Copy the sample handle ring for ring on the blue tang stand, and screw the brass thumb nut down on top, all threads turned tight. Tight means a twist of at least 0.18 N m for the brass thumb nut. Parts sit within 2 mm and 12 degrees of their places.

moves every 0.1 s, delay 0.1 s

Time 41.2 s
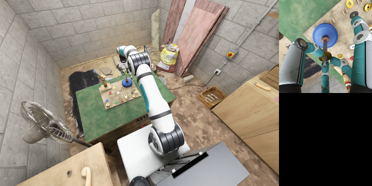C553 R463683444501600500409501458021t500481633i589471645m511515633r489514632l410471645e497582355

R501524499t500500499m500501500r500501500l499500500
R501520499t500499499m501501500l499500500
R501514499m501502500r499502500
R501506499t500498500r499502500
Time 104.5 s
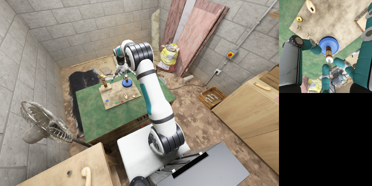C553 R460675424501600500473500596040t500472632i612463629m517522633r484523632l387464629e497563343

R495532457500494501500
R495534458500494501500
R495535460500495501500
R496537462500495501500
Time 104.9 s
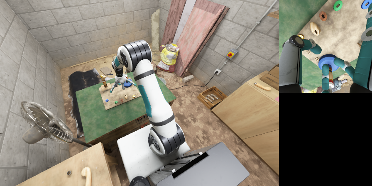C553 R457689405501600500465500594040t500472632i612463629m517522633r484523632l387464629e494559338

R496539464500495501500
R497538469500496501500
R498533478
R499524488500499500500
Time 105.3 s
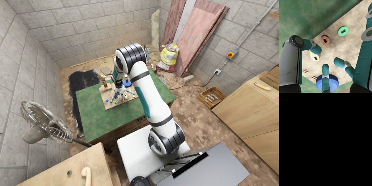C553 R455707390500600500458500591040t500472632i613463629m517522633r484523632l387464629e489563338

R501512495
R501503498
hold
hold
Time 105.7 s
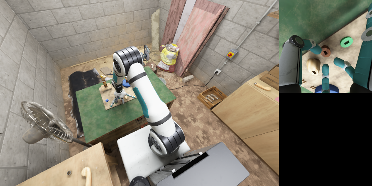C553 R455714387500600500458500591040t500472632i613463629m517522633r484523632l387464629e487566339

R501504500
R501509500
R501512500
R501511499
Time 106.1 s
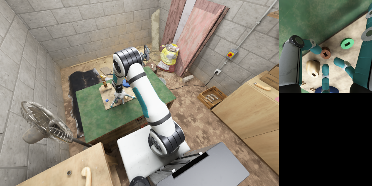C553 R454716387500600500458500591040t500472632i613463629m517522633r484523632l387464629e486568340

R501508499
R501505500t500502500m498499500r500499500
R502503500t500505500m496496500r502496500
Rt500508501m495493500r504493501
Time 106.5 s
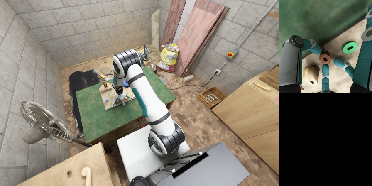C553 R454720387500600500458500591039t500473632i613463629m517522633r484523632l387464629e485571342

Rt500510500m494491499r506491500
Rt500504500m497495500r504494500
Rt500500499m499499499r501499499
R501500499t500504496i497501503m497497496r503497496l503501503
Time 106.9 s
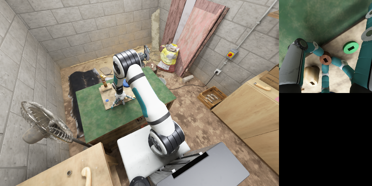C553 R454720387500600500458500591026t500479634i613463629m512517634r487518634l387464629e485571342

Rt500507493i494502505m495495494r504495494l506502505
Rt500508494m495494495r505494495
R501494500i494502505l506502505
R501485501t500507496i494502505l506502505
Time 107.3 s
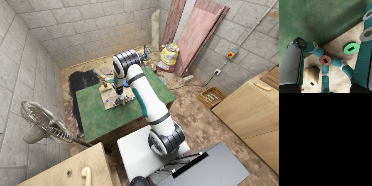C553 R454720387500600500458500591025t500480632i608465633m512516632r487517632l392465633e485571342

R502474505i494502505l506502505
R503464512i494502504l506502504
R504458520i494502504l506502504
R505458526499501500500i494502504m496494496l506502504
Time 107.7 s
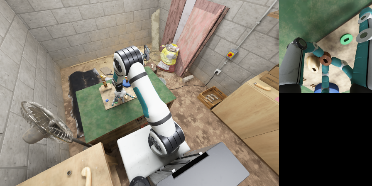C553 R455710390500600501458500591025t500480632i602467638m512516632r487517632l398467639e488565339

R506460530i493502504l507502504
R506463532500501500500
R507465534
R507466536500501500500i496501502l503501501
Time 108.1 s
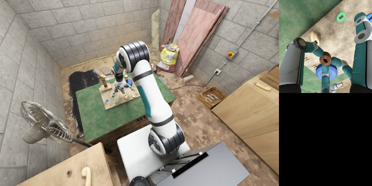C553 R457693402500600500459500591025t500480632i594469643m512516632r487517632l406470643e494560338

R507467537
R507469538500501500500i497501501l503501501
R508470539
R508472540
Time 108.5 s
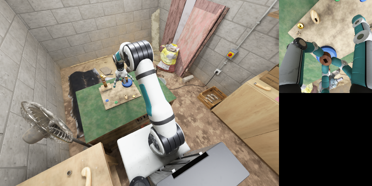C553 R459678419500600500460500592025t500480632i590470645m512516632r487517632l409471644e497561341

R508474541501501500500
R507477540
R507484534
R505494525
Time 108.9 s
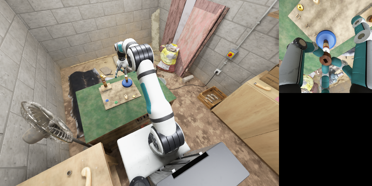C553 R462667437500600500461500592025t500480632i589471645m512516632r487517632l410471645e499569348

R503499514
R502500505
hold
hold
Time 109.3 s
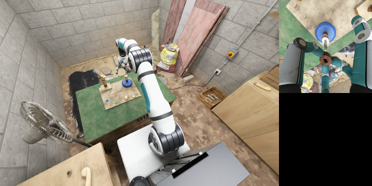C553 R464666444500600500461500592025t500480632i589471645m512516632r487517632l410471645e499575352

hold
R501506499500499500500
R501513499500498500500
R501515499
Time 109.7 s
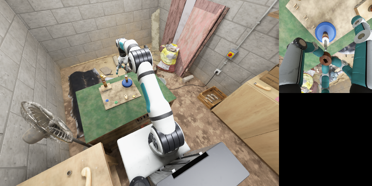C553 R464667444500600500460500592025t500480632i589471645m512516632r487517632l410471645e499576353

R501512499
R501510498
R501509499
R501508499
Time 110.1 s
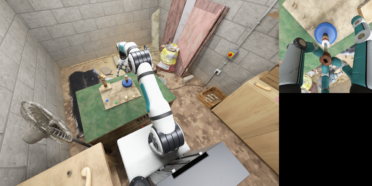C553 R464673444500600500459500591025t500480632i589471645m512516632r487517632l410471645e499578353

R501508499
R501510499
R501512500
R501517500
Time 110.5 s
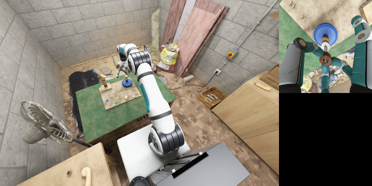C553 R464678444500600500459500591025t500480632i589471645m512516632r487517632l410471645e498580354

R501522499t500505497m497496497r503496497
R501520499t500502499m499498499r501498499
R501515499t500499500m500501500r500501500
R501507499
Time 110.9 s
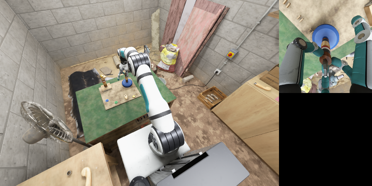C553 R464686444500600500459500591026t500479632i589471645m512516632r487517632l410471645e498584356

Rm500501500r500501500
R501499499t500499500m501501500r499501500
Rt500497499m502502499r498502499
Rt500494499i508498496m504505499r496505499l492497496
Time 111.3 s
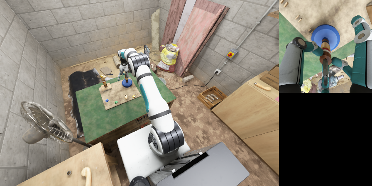C553 R464688444500600500459500591029t500478632i589471645m513518633r486519633l410471645e497585356

Rt500495500i513496493m503504500r498504500l487496493
Ri513496492r499502501l487496492
R501493499t500498501i513496491m501502501r499501501l487496491
R501482499t500497500i511496491m502503500r498502500l489496491
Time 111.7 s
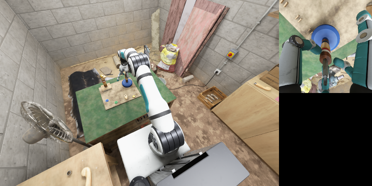C553 R464689444500600500459500591039t500472632i600467639m516522632r483523632l400468639e497585356

R501468498500499500500t500497500m502503500l491497493
R501457495i506498495r499502500
R502459484500495500500l497499498
R502469470500488500500
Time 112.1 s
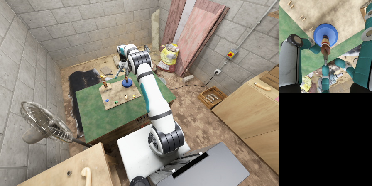C553 R464676443500600500458500591045t500469632i611464631m518525632r482524632l388464630e498578353

R502482461500483500500
R502493460500482500500l499500499
R501501462499483500500l498499498
R501506464499483500500
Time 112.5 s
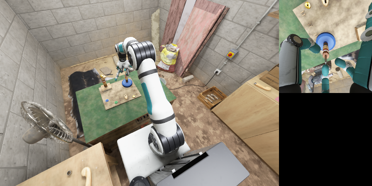C553 R464668429500600501439499579046t500469632i613463629m518525632r482525633l389464631e500561343

R502511466499483500500
R502514468499482500500l499500499
R501517471500482500500
R501520474500483500500
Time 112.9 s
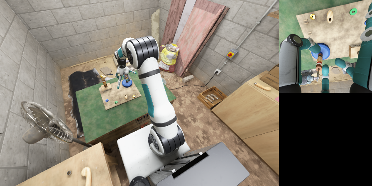C553 R464672414500600500420500560046t500469632i613463629m518525632r482525633l387463629e501554336

R502523476500483500500
R502527478500483500500
R501530481500483500500
R501533484499483500500
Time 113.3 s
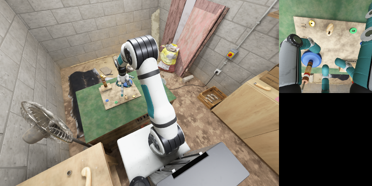C553 R464683403500600501407500537046t500469632i613463629m518525632r482525633l387463629e499553334

R501536487499483500500
R502539489500483500500
R502537493501486500500
R501531496500492500500
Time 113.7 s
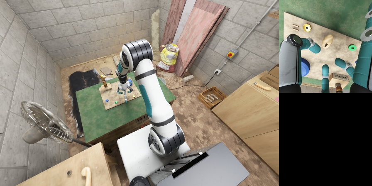C553 R464699397500600500401500511046t500469632i613463629m518525632r482525633l387463629e495559339

R501520498500496501500
R501508499
hold
hold
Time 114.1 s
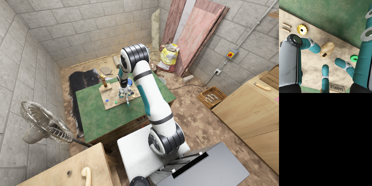C553 R464709396500600500400500503046t500469632i613463629m518525632r482525633l387463629e493565342

R502504500500499500500
R503510499
R502512499500499500500
R501512499m499499500r501499500
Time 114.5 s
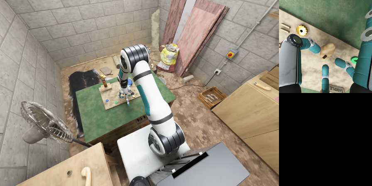C553 R464711396500600500400500502046t500469632i613463629m518525632r482525633l387463629e493566343

R501510499t500504500m497496500r503496500
R502507499t500507500m495493500r505493500
Rt500510500m494491500r506491500
Rt500509500m493491500r507491500
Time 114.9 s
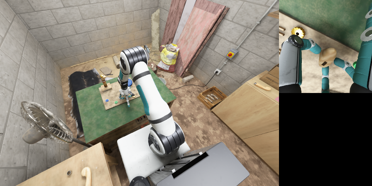C553 R465716396500600500400500501038t500472632i613463629m516522633r484522633l387463629e492569345

R501499499t500504500m497496500r503496500
Rt500500499m499499499r501499499
Rt500503496i497501503m498498496r502498496l503501503
Rt500506495i494502505m497496495r503495495l506502505
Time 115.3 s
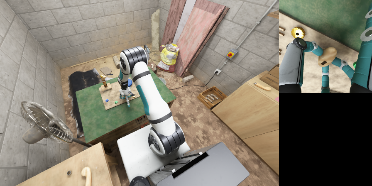C553 R464716396500600500400500501027t500477633i613463629m512517634r488517634l387463629e492569345

Ri494502505m497495496l506502505
R501499500t500506497i494502505l506502505
R501497500t500505498i494502505m498495498l506502505
R501490501t500504498i494502505m499496498r502497498l506502505
